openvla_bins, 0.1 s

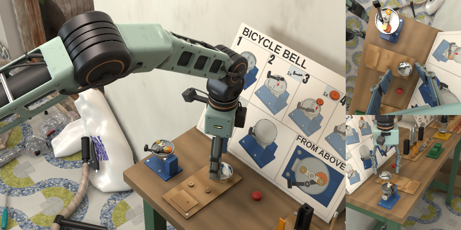R 107 104 1311, 0 73 69, 25 -67 70, 76. Base. Camera 1026, -1 -73 -68

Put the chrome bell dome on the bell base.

128 129 128 128 127 127 140 128 128 128
